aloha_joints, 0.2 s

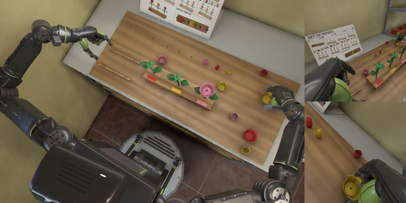R joints 70 51 -75 57 101 -49 -22, 618 -378 33, -5 13 -99, 94 34 0, 39, tips 15 10 124, 15 83 125, 6 44 74, -10 40 66, -21 39 60. L joints 70 88 -54 107 121 -62 9, 417 316 270, -11 -53 -84, -95 30 -7, 45, tips 15 -6 124, 15 -87 126, 7 -44 74, -10 -40 66, -21 -40 59. Torso joints 380. Base. Camera 231 -142 1017, 12 22 -97, 49 -86 -14
[1.219, 1.541, -0.936, 1.872, 2.117, -1.087, 0.157, 0.46, 0.015, -0.006, 0.124, 0.015, -0.087, 0.126, 0.007, -0.044, 0.074, -0.010, -0.040, 0.066, -0.021, -0.040, 0.059, 1.221, 0.896, -1.317, 0.989, 1.761, -0.855, -0.380, 0.40, 0.015, 0.010, 0.124, 0.015, 0.083, 0.125, 0.006, 0.044, 0.074, -0.010, 0.040, 0.066, -0.021, 0.039, 0.060, 0.380, 0.000, 0.000, 0.000]

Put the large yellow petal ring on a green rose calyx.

[1.219, 1.541, -0.936, 1.872, 2.117, -1.087, 0.157, 0.47, 0.015, -0.006, 0.124, 0.015, -0.087, 0.126, 0.007, -0.044, 0.073, -0.010, -0.040, 0.066, -0.021, -0.040, 0.060, 1.221, 0.897, -1.317, 0.989, 1.761, -0.855, -0.380, 0.34, 0.015, 0.014, 0.124, 0.015, 0.078, 0.125, 0.007, 0.044, 0.074, -0.010, 0.040, 0.066, -0.021, 0.039, 0.059, 0.380, 0.000, 0.000, 0.000]
